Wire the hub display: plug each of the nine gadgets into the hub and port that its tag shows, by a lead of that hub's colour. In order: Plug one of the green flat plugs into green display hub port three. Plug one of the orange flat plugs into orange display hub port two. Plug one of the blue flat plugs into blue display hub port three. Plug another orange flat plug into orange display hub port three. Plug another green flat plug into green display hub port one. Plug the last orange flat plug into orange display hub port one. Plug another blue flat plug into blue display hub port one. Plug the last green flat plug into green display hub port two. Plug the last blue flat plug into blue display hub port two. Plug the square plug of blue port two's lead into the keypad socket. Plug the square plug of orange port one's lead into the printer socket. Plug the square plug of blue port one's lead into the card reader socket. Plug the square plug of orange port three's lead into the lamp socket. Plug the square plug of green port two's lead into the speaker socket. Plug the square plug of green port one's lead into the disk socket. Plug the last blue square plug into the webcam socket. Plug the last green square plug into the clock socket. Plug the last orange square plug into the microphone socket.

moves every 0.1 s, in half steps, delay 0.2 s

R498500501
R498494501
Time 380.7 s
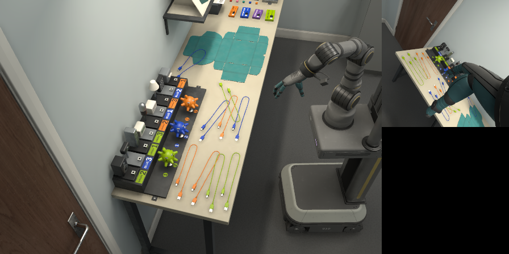C550 R573764505500600500400500503081t513490603i518589604m503590605e651756552

R498480501e499482498
R500460503e499464498
R498444504e499450498
R498436504e496444498
R498440501e499442498
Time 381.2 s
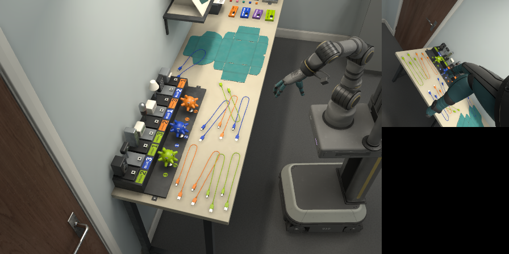C550 R573761505500600500400500503081t513490603i518589604m503590605e651754552

R498454501e505444504
hold
R500488503
hold
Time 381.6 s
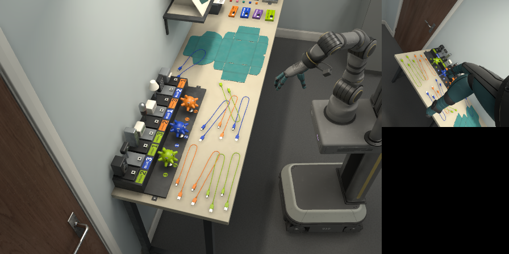C550 R573752505500600500400500503081t513490603i518589604m503590605e650745552

hold
hold
Rm500498500
Ri498500500m500483498
Ri496500500m500460486
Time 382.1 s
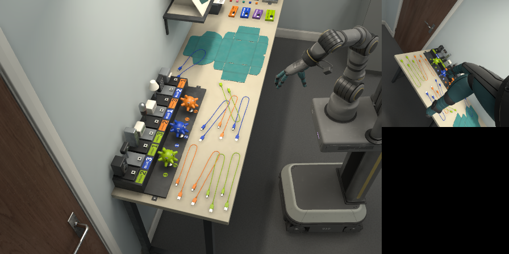C550 R573750505500600500400500503081t513490603i518589604m503590605e651743552

Ri496500500m501453466
Ri497500500m502467462
Rm502487472
Rm501497488
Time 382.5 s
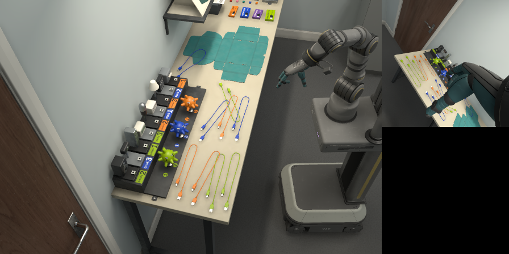C550 R573750505500600500400500503064t513490603i514589604m504543582e651743552

Rm500499496
hold
B503501499
B511505495
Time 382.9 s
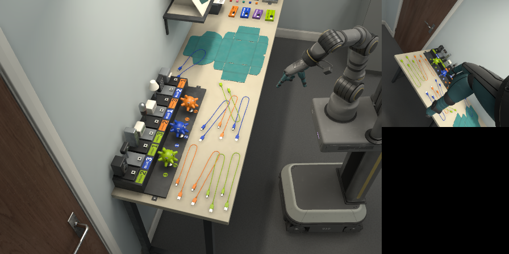C550 R573750505500600500400500503061t513489603i513589604m505537563e651743552

B521509490
B531513486
B540517482
B548520478
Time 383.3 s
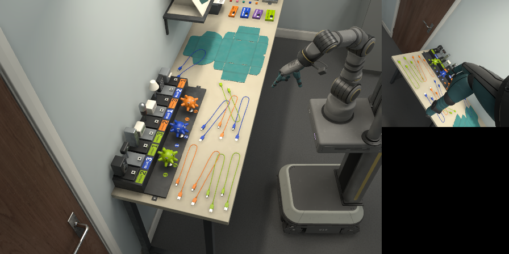C550 R567750505500600500400500505061t513489603i513589604m505536563e647743550

B555522475
B560524473
B563526472
B563526471
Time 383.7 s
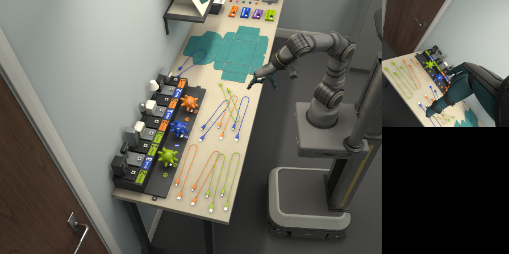C550 R542750504500600500401500512061t513489603i513589604m505536563e627743545

B563525471
B561525472
B557524474
B552521477
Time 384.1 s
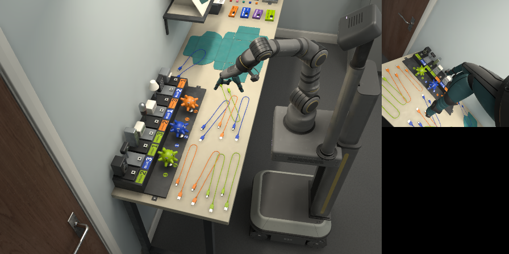C550 R511750505500600500402500520061t513489603i513589604m505536563e599743539

B545518480
B537515483
B527512487
B517508492
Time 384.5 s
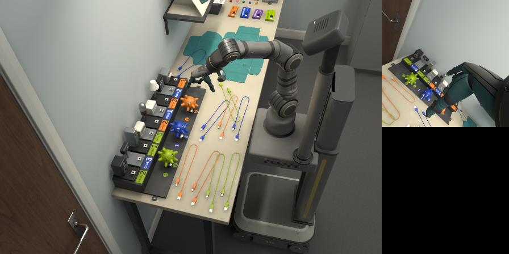C550 R486751509500600500404500527061t513489603i513589604m505536563e575743536

hold
hold
hold
R507500473t500505501i500495501 B501500500
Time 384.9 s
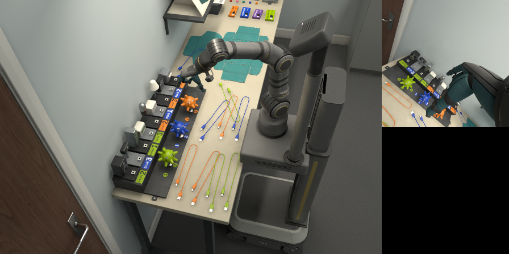C550 R479751510500600500404500529061t513489603i513589604m505536563e567743535

R510500439t500509500i500490499
R520500394t500511495i500487493
R532500360497500500500t500513489i500487487
R542500341496498501500t500512487i500490488
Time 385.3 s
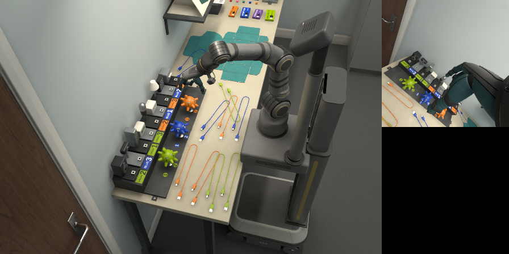C550 R480751504500600500404500529050t513496604i513580604m505536563e566743534

R545506334t500511491i500490494
R544528339496498501500t501511495i501490498
R538556349496498501500t501509499i501495500
R527596377496498501500t501504500i501496500
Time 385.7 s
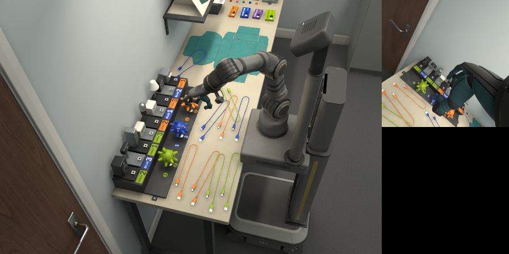C550 R486751480500600499404500528027t513512591i513565592m505536563e559744527

R516630409494498502500t500501500i500498500
R508656443
R507670465493498500500t500501500
R505676476t500501499i500497499
